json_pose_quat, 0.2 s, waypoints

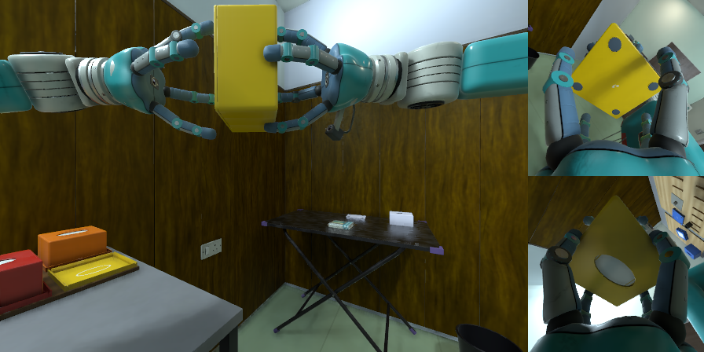R 450 -12 375, 1 100 -1, -100 1 -1, 114, tips 0 -64 125, 62 0 125, 0 64 124, -61 0 125. L 451 79 376, -1 -100 1, -1 1 100, 126, tips 0 73 123, 73 0 123, 0 -73 123, -73 0 123. Base. Head 0 0. Camera 167 0 244, 100 0 0, 0 -100 0
{"right": {"position": [0.450, -0.012, 0.375], "rotation": [0.502, -0.503, 0.502, 0.493], "gripper": 0.114, "thumb": [0.000, -0.064, 0.125], "index": [0.062, 0.000, 0.125], "middle": [0.000, 0.064, 0.124], "ring": [-0.061, 0.000, 0.125]}, "left": {"position": [0.451, 0.079, 0.376], "rotation": [0.710, 0.704, -0.006, 0.000], "gripper": 0.126, "thumb": [0.000, 0.073, 0.123], "index": [0.073, 0.000, 0.123], "middle": [0.000, -0.073, 0.123], "ring": [-0.073, 0.000, 0.123]}, "base": [0.000, 0.000, 0.000], "head": [0.001, 0.002]}

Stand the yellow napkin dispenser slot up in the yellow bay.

{"right": {"position": [0.451, -0.011, 0.375], "rotation": [0.502, -0.502, 0.502, 0.494], "gripper": 0.099, "thumb": [0.000, -0.023, 0.123], "index": [0.004, 0.000, 0.115], "middle": [0.000, 0.003, 0.114], "ring": [-0.003, 0.000, 0.115]}, "left": {"position": [0.452, 0.079, 0.375], "thumb": [0.000, 0.072, 0.123]}, "base": [-0.003, -0.003, 0.053]}
